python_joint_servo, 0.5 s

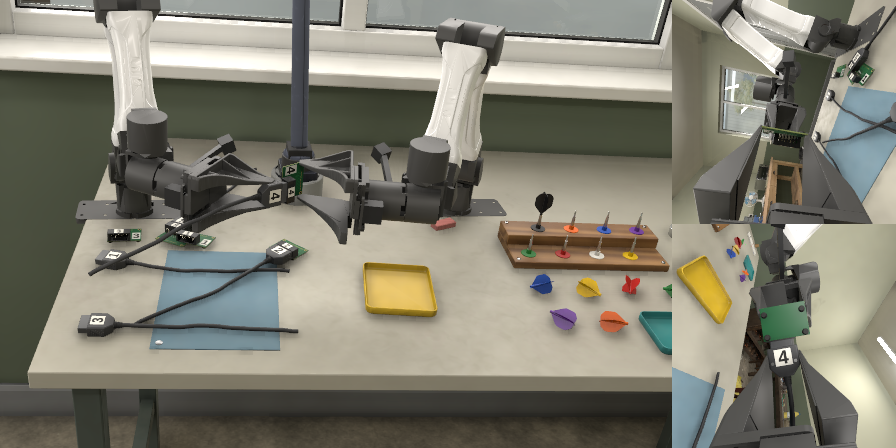R joints 10 -9 163 -63 43 88, 324 -94 971, 53 85 0, -2 2 100, 36. L joints 29 19 130 -60 18 91, 300 -32 979, -18 -98 1, 0 -1 -100, 54. Camera 1352 -203 1500, -86 18 -49, 16 98 8
right.servo_j([0.181, -0.164, 2.840, -1.100, 0.742, 1.543])
right.gripper.move(0.036)
left.servo_j([0.501, 0.335, 2.262, -1.047, 0.315, 1.591])
left.gripper.move(0.054)

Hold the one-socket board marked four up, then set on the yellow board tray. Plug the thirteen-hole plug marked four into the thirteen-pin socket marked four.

right.servo_j([0.176, -0.115, 2.829, -1.153, 0.709, 1.576])
right.gripper.move(0.026)
left.servo_j([0.498, 0.349, 2.242, -1.044, 0.290, 1.596])
left.gripper.move(0.044)
